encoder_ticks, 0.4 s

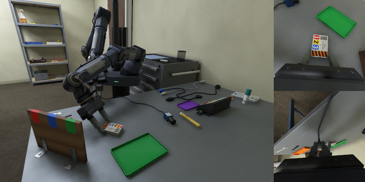R joints -62 61 -41 111 -30 -18 66, 511 63 69, 62 30 -72, -21 95 22, 15. L joints -12 89 -1 22 -58 83 -71, 703 179 18, 11 61 -79, 99 -13 3, 55. Torso joints 497. Camera 1152 382 372, -92 -15 -37, -17 99 3
1339,2744,1579,3313,1709,1845,2794,15,1910,3060,2038,2296,1393,2989,1241,55,497

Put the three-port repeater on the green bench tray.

1339,2744,1579,3313,1709,1844,2794,0,1898,3012,2034,2360,1397,2990,1292,45,498
